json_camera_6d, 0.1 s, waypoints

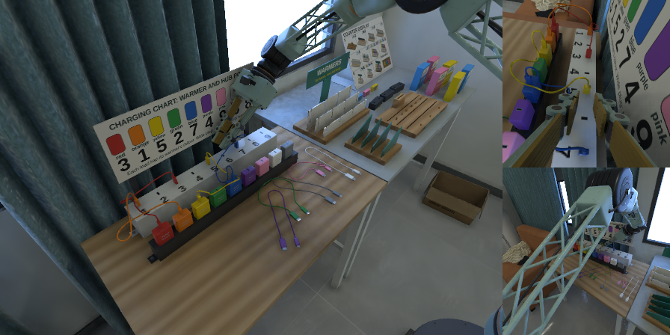R -99 -95 993, -55 83 12, -66 -52 54, 29. Camera 744, -2 -75 -66
{"arm": {"position": [-0.099, -0.095, 0.993], "rotation": [-0.515, -0.216, -0.829, -0.659, -0.518, 0.545], "gripper": 0.029}}

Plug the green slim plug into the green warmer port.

{"arm": {"position": [-0.096, -0.098, 0.988], "rotation": [-0.516, -0.213, -0.830, -0.659, -0.520, 0.543], "gripper": 0.029}}
